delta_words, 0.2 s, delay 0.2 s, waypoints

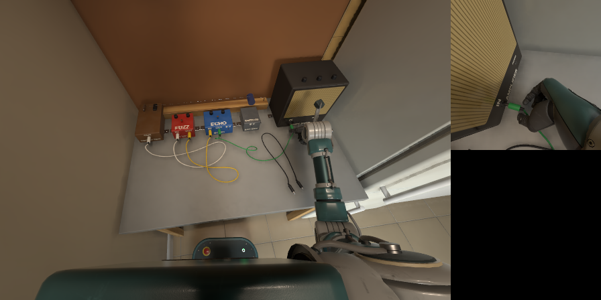R 317 629 474, -41 71 57, 90 43 11, 10, tips 15 29 124, 15 64 125, 6 44 75, -10 40 66, -21 40 59. Base. Head -1 59. Camera 669, 0 86 51, 100 0 0

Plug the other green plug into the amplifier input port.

R near 1 tipaway 0 close 9t500507500i501494500m500500499r500500500l500500500 B500500500 E497499
